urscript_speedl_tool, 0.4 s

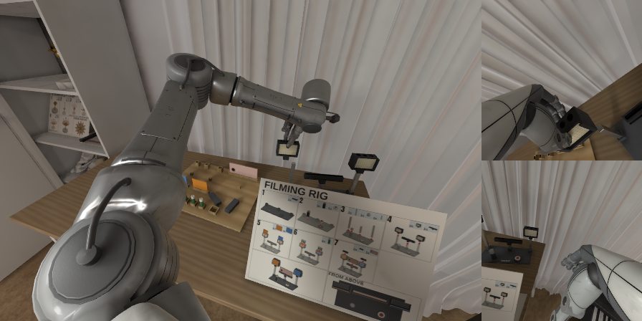R 530 266 206, -26 96 13, 56 4 83, 104, tips 9 -10 133, 25 112 135, 7 113 135, -11 113 131. L 188 335 644, -25 97 4, -12 1 -99, 28, tips 15 -28 134, 26 -72 135, 7 -72 135, -11 -47 60. Base. Head 46 33. Camera 586, 0 55 84, 100 0 0

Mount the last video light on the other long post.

speedl(in_tool([0.000, 0.000, 0.000, 0.00, 0.00, 0.00]), a=5) # right
rq_move(0) # right
set_thumb([0.000, 0.000, 0.000]) # right
set_index([0.000, 0.000, 0.000]) # right
set_middle([0.000, 0.000, 0.000]) # right
set_ring([0.000, 0.000, 0.000]) # right
speedl(in_tool([0.078, 0.009, 0.025, -0.02, 0.00, -0.01]), a=5) # left
rq_move(223) # left
set_thumb([0.000, 0.000, 0.000]) # left
set_index([0.000, 0.000, 0.000]) # left
set_middle([0.000, 0.000, 0.000]) # left
set_ring([0.000, 0.000, 0.000]) # left
set_base([0.000, 0.000, 0.000])
set_head([0.00, 0.00])
